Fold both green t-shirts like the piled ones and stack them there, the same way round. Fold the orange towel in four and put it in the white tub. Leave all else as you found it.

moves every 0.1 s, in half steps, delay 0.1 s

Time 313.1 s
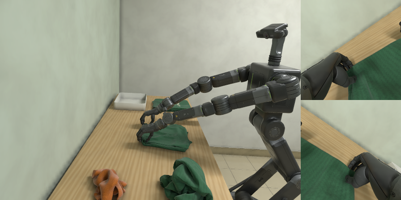C516 R500659627475597491403476505019t515532623i521566625m504566625r487565622l472567609e604585649 L498659571477597512597524495025t515473625i521434625m504434625r488433621l472431609e602589543

Rt501512496i500494498r500499500l500499500
Rt500502500i500498500m500499500r500498500l500498500
Rt499498501i500499500m500500501r500497500l500497500
Rt499496502i500500501
Rt499495503i500501501r500498500l500498500 Le499494504
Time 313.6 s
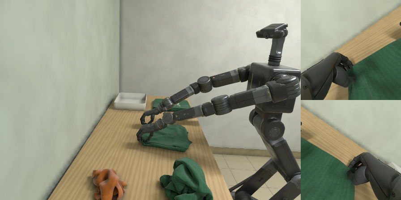C516 R500659627475597491403476505005t517543620i521562624m504563623r487563622l472565609e604585649 L498659571477597512597524495025t515473625i521434625m504434625r488433621l472431609e602589543

Rt499495503
Rt499496501r500498500l500498500
Rt500497501m500499501r500498500
Rl501498500
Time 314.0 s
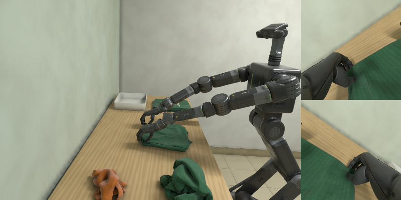C516 R500659627475597491403476505012t515537623i521563625m504563624r487560622l472563609e604585649 L498660571477597512597524495025t515473624i521434625m504434625r488433621l472431609e602588544

hold
Rt500499500r500499500
Rl500499500 Le498492499
Rt500499500 L505494498t500504500i500496500m500496500r500496500l500496500
R503496499t500496501i500502501m500502500r500504500l499504500 L506496496e500500494
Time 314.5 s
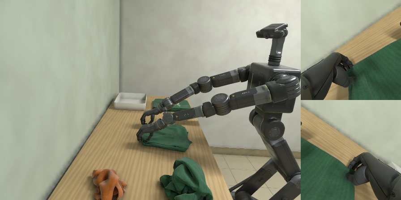C516 R500659627475597491403476505013t515534624i521563625m504562625r487559622l473560609e604585649 L497659571476596512597524495025t515473624i521434625m504434625r488433621l472431609e602588544

R500490500t500495501m500503500r500506500l500507500 L503492497t500503500e500500494
R503478499t500488500i500508500m500509500r501509500l500509500 L501482498t500504500i500496500m500496500r500496500l500495500e497486508
R504468499t500488500i500508500m500509500r500510500l500512500 L500480500
R506476500t500491500r500510500 L502484501
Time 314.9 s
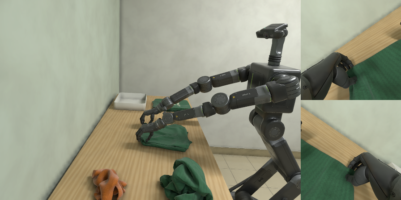C516 R500658627476597491403476505022t515529625i521566626m504566625r487564622l472566609e604584650 L497658570477597512597524495032t515477624i521429625m504429625r488429621l472427609e602587545

L505494498
hold
hold
hold
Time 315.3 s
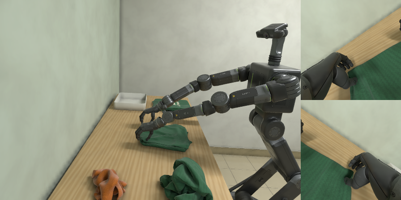C516 R500655627475597491403476505037t515520624i521573626m504573625r487574622l472575609e604582652 L496657571477597512597524495037t515479624i521427625m504427625r487426621l472424609e601586545

hold
R505494498
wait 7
R505496498
hold
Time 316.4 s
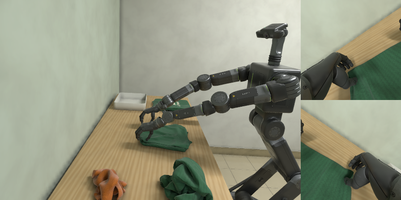C516 R500655627475597491403476505038t515520625i521573626m504573625r487574622l472575609e604581652 L496657571477597512597524495037t515479624i521427625m504427625r487426621l472424609e601586545

R509494499t500495500i500506500m500506500r500505500l500506500 L502490494502500501500t500506500i500494500m500494500r500494500l500495500e502518475
R516490502t500494500r500506500 L505484491e512556441
R520484503501500498500i500506500 L521482488500500500500t500506500l500495500e526582420
R521484501m500502500 L534484493i500498500r500498500e525568435
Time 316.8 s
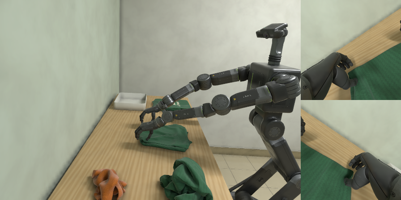C516 R501654627475596491403476505045t515517625i521577626m504577625r487577622l472580609e604581655 L496656571477596512597524495045t515483625i521423625m504423625r487422621l472420609e602591539

R521484501 L532484500e515538458
R520486503498500499500 L522482499501500498500e510520476
R520488505499500497500 L518484498e509514482
R520486505 L518484498
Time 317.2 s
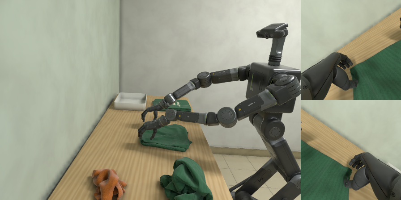C516 R505652628476597491403477505050t515514625i521579626m504579625r487580622l472581609e605578661 L502653569477597512597523496050t515486624i521421625m504421625r487421621l472418609e607602528

R527480503 L525480494501502498500
R546468508499500497500 L545466486
R564454512499500496500e523460567 L562452481499500496500
R571448514500500494500 L571446478500500494500
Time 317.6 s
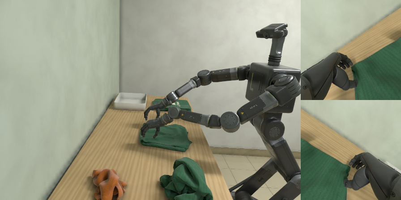C516 R509649629477597491403478505050t515514625i521579626m504579625r487580622l472581609e608575670 L506650568479597512597522495050t515486624i521421625m504421625r487421621l472418609e610607521

R574450513500500494500 L573446479500500494500
R572452512498500493500 L571448478500500494500
R571450514499500491500 L569446480501500492500
R571450514501500492500 L569446480501502492500
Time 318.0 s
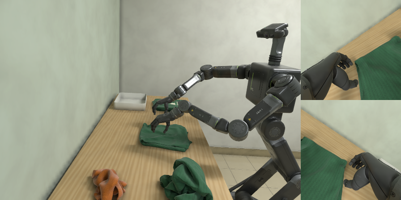C516 R525638632481598490402482505050t515514625i521579626m504579625r487580622l472581609e615567684 L522638563482598511598518496050t515486624i521421625m504421625r487420621l472418609e617612509

R573456515501498492500e535466544 L571452478500502494500
R575470516500498494500e540474544 L574468477500500494500
R576486518499500491500e541482540 L575484473499500491500e525508458
R578492519499500491500e544488539 L576492471499500491500e530506457
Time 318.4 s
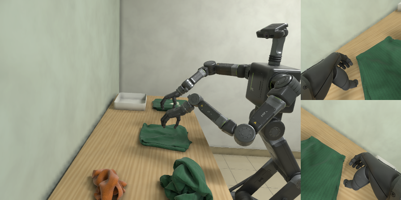C516 R540629636486598490401486505050t515514625i521580626m504579625r487580622l472581609e623560695 L537629559486598511599514495050t515486624i521421625m504421625r487420621l472418609e621614501

R578492519501500492500e544488537 L575494473499500491500
R580492520501500492500 L575494473501500492500
R580494520499500491500 L576492471501500492500
R578492519499500491500 L576492471501500492500
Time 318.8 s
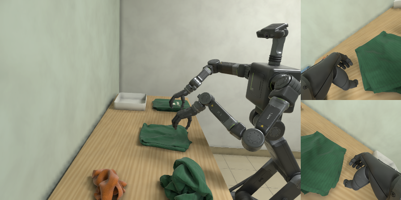C516 R557628640491599490400492505050t515514625i521580626m504579625r487580622l472581609e633558703 L553628553492599511600509495050t515486624i521421625m504421625r487420621l472418609e628616492

R569492516500500494500 L568494475501500492500
R540496508 L539496484
L513498494499502497500
L498498499
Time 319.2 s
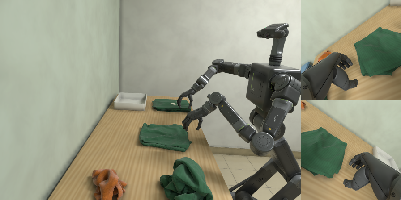C516 R570627643495599490400495505050t515514625i521580626m504579625r487580622l472581609e643558708 L566627548496599511600504495050t515486624i521421625m504421625r487420621l472418609e635617486

R498498499
hold
hold
hold
